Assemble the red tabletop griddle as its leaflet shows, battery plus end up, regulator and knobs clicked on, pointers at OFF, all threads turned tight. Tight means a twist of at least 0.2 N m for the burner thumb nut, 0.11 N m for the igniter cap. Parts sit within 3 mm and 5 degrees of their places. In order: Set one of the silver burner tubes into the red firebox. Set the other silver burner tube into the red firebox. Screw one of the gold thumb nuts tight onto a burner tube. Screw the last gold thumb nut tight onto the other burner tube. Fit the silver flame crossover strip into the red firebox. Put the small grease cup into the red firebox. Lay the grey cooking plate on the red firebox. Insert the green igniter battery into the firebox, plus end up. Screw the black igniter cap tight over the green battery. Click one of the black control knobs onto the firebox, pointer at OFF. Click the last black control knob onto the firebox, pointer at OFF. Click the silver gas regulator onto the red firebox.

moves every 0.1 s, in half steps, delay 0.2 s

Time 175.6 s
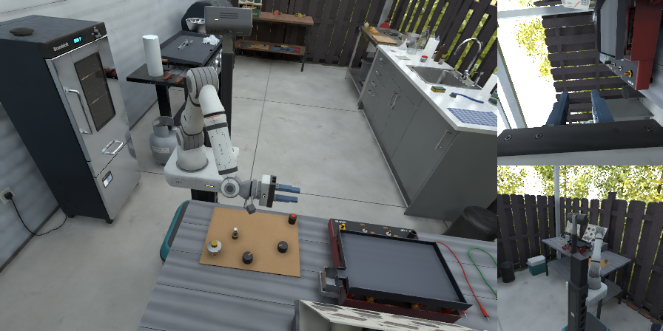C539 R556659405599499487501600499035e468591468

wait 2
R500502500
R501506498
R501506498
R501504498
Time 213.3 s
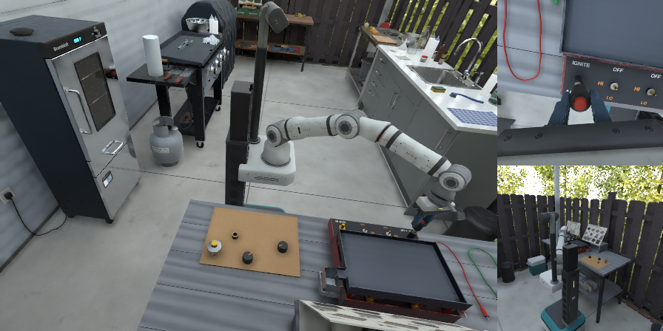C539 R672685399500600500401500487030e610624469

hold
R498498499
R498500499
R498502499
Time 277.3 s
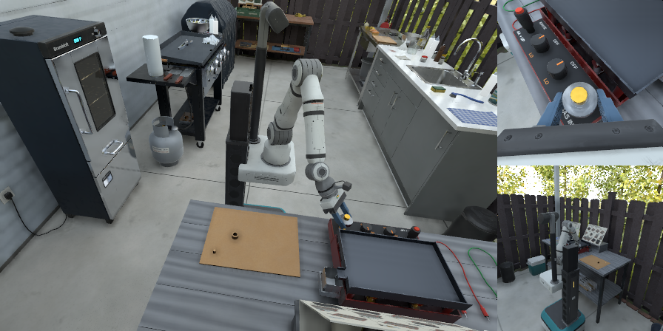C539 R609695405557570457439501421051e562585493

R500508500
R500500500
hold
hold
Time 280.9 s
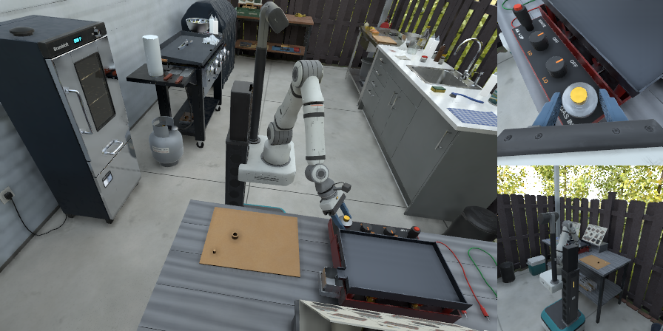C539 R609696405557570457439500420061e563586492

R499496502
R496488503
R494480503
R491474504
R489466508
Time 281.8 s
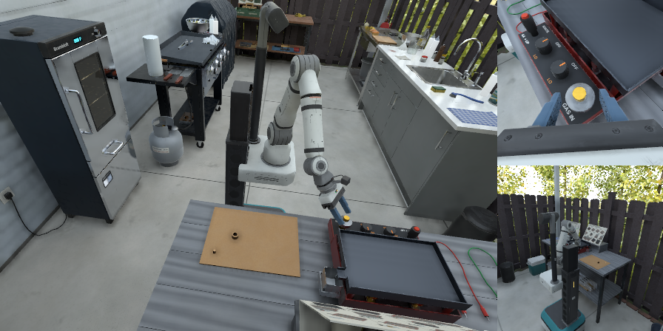C539 R606688407557570457439500421060e560583499

R476426519
R473422519
R473422519
R477428517
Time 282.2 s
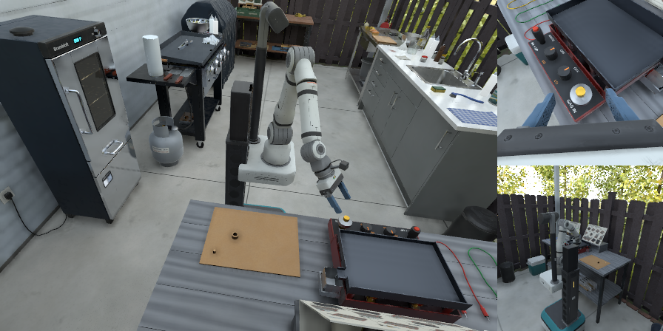C539 R601673411557570457439500420080e557579512

R481438514
R484452512
R489468508
R495484504
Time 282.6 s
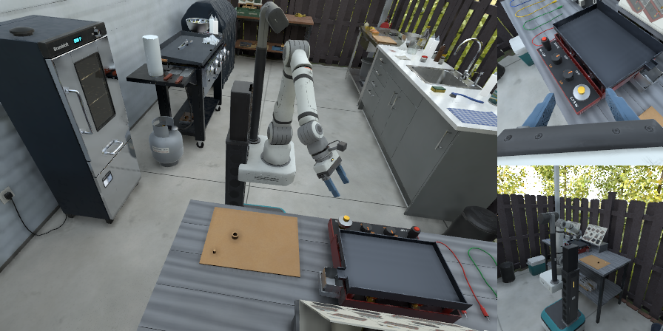C539 R595656415557570457439500421080e555577526

hold
hold
hold
hold
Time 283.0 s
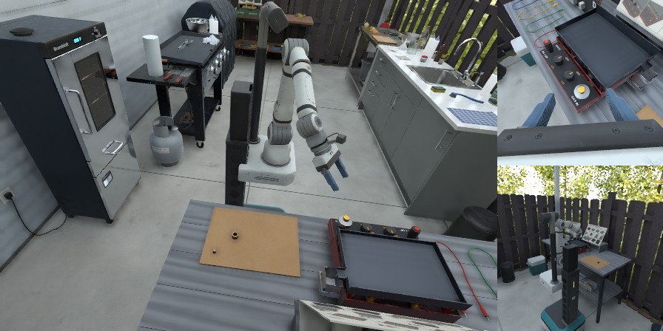C539 R594653416557570457439500420080e554577527

hold
hold
hold
hold
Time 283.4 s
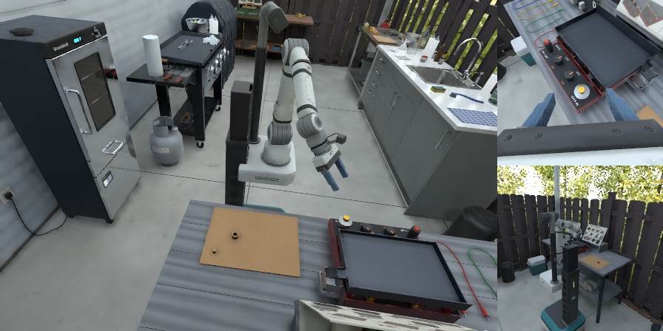C539 R594653416557570457439500420080e554577527

hold
hold
hold
hold
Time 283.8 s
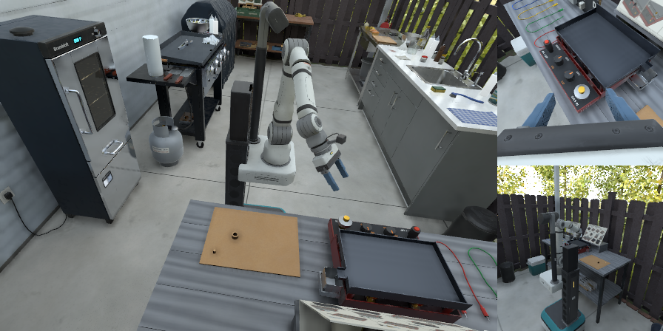C539 R594653416557570457439500420080e554577527

done
